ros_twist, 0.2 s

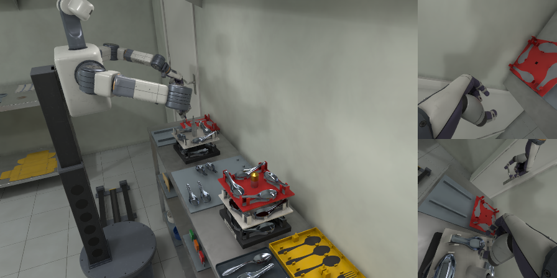R 504 -4 183, 24 -11 -96, 40 91 -1, 22, tips 15 21 124, 15 72 126, 6 44 74, -10 40 67, -21 39 59. L 586 329 252, 6 34 -94, -98 21 2, 22, tips 15 -21 125, 15 -73 126, 7 -43 74, -10 -40 67, -21 -39 59. Base. Camera 8 -1467 847, 35 81 -46, 90 -42 -5

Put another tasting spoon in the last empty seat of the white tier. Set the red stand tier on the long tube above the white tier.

right_twist: {linear: {x: 0.145, y: 0.217, z: -0.141}, angular: {x: -0.05, y: -0.17, z: 0.69}}
right_gripper: {position: 0.022}
right_thumb: {thumb_x: 0.000, thumb_y: 0.000, thumb_z: 0.000}
right_index: {index_x: 0.000, index_y: 0.000, index_z: 0.000}
right_middle: {middle_x: 0.000, middle_y: 0.000, middle_z: 0.000}
right_ring: {ring_x: 0.000, ring_y: 0.000, ring_z: 0.000}
right_little: {little_x: 0.000, little_y: 0.000, little_z: 0.000}
left_twist: {linear: {x: 0.068, y: -0.097, z: 0.037}, angular: {x: 0.43, y: -0.23, z: -1.61}}
left_gripper: {position: 0.022}
left_thumb: {thumb_x: 0.000, thumb_y: 0.000, thumb_z: 0.000}
left_index: {index_x: 0.000, index_y: 0.000, index_z: 0.000}
left_middle: {middle_x: 0.000, middle_y: 0.000, middle_z: 0.000}
left_ring: {ring_x: 0.000, ring_y: 0.000, ring_z: 0.000}
left_little: {little_x: 0.000, little_y: 0.000, little_z: 0.000}
cmd_vel: {linear: {x: 0.000, y: 0.000}, angular: {z: 0.00}}
